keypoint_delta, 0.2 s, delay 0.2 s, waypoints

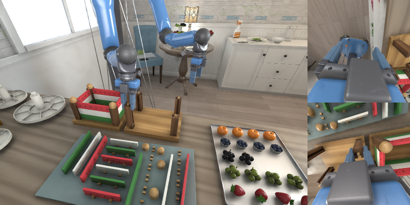R -116 389 533, -5 98 -18, -97 0 23, 29. L 240 374 789, 0 100 0, -55 0 -83, 94. Base. Camera 539, 0 57 82, 100 1 0

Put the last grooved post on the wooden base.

R500505499471501506528501493 L500501500 B500500500
